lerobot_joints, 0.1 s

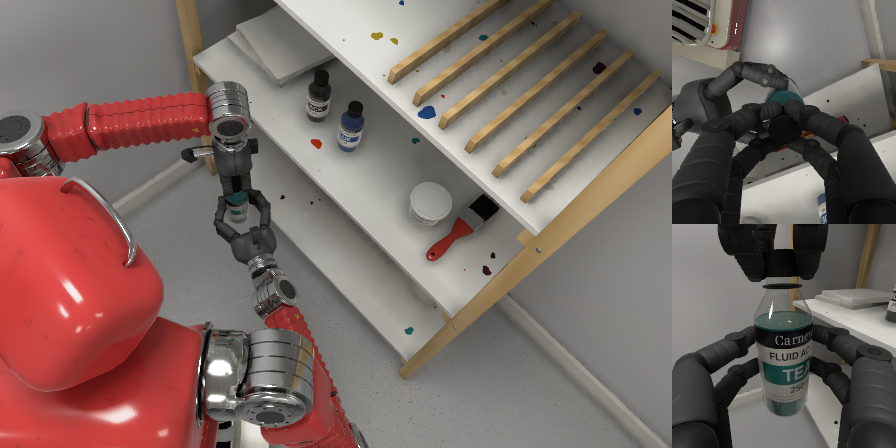R joints -4 23 -20 117 -29 -3 133, 515 -132 41, 91 42 -2, 42 -91 0, 43, tips 18 -29 146, 18 30 146, -18 30 146, -18 -29 146. L joints 93 -5 -82 74 -102 96 94, 519 -131 119, -1 1 -100, 96 28 -1, 1, tips 21 7 145, 18 -10 145, -18 -7 144, -18 9 145. Torso joints 229. Camera -58 -247 1145, 44 -8 -90, 3 -99 11
{"right_j1.pos": -4.5, "right_j2.pos": 23.3, "right_j3.pos": -19.7, "right_j4.pos": 116.7, "right_j5.pos": -28.8, "right_j6.pos": -3.1, "right_j7.pos": 133.2, "right_grip.pos": 34, "right_thumb_x.pos": 18.3, "right_thumb_y.pos": -29.3, "right_thumb_z.pos": 145.6, "right_index_x.pos": 18.4, "right_index_y.pos": 29.8, "right_index_z.pos": 145.7, "right_middle_x.pos": -18.4, "right_middle_y.pos": 29.7, "right_middle_z.pos": 145.7, "right_ring_x.pos": -18.4, "right_ring_y.pos": -29.5, "right_ring_z.pos": 145.5, "left_j1.pos": 92.9, "left_j2.pos": -5.2, "left_j3.pos": -82.2, "left_j4.pos": 74.4, "left_j5.pos": -102.3, "left_j6.pos": 96.0, "left_j7.pos": 94.5, "left_grip.pos": 1, "left_thumb_x.pos": 20.6, "left_thumb_y.pos": 7.3, "left_thumb_z.pos": 144.8, "left_index_x.pos": 18.4, "left_index_y.pos": -10.1, "left_index_z.pos": 145.3, "left_middle_x.pos": -18.4, "left_middle_y.pos": -6.9, "left_middle_z.pos": 143.9, "left_ring_x.pos": -18.4, "left_ring_y.pos": 9.3, "left_ring_z.pos": 144.9, "t1.pos": 228.9}

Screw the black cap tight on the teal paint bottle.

{"right_j1.pos": -4.6, "right_j2.pos": 23.2, "right_j3.pos": -19.5, "right_j4.pos": 116.7, "right_j5.pos": -28.8, "right_j6.pos": -2.8, "right_j7.pos": 133.3, "right_grip.pos": 22, "right_thumb_x.pos": 18.4, "right_thumb_y.pos": -3.1, "right_thumb_z.pos": 136.3, "right_index_x.pos": 18.4, "right_index_y.pos": -7.6, "right_index_z.pos": 130.2, "right_middle_x.pos": -18.4, "right_middle_y.pos": -7.8, "right_middle_z.pos": 130.3, "right_ring_x.pos": -18.4, "right_ring_y.pos": 7.6, "right_ring_z.pos": 130.3, "left_j1.pos": 94.0, "left_j2.pos": -4.7, "left_j3.pos": -83.8, "left_j4.pos": 75.1, "left_j5.pos": -101.0, "left_j6.pos": 94.5, "left_j7.pos": 68.6, "left_grip.pos": 0, "left_thumb_x.pos": 18.6, "left_thumb_y.pos": 3.3, "left_thumb_z.pos": 142.8, "left_index_x.pos": 18.4, "left_index_y.pos": 0.9, "left_index_z.pos": 141.3, "left_middle_x.pos": -18.4, "left_middle_y.pos": 0.1, "left_middle_z.pos": 141.9, "left_ring_x.pos": -18.4, "left_ring_y.pos": 0.3, "left_ring_z.pos": 141.9, "t1.pos": 228.9}
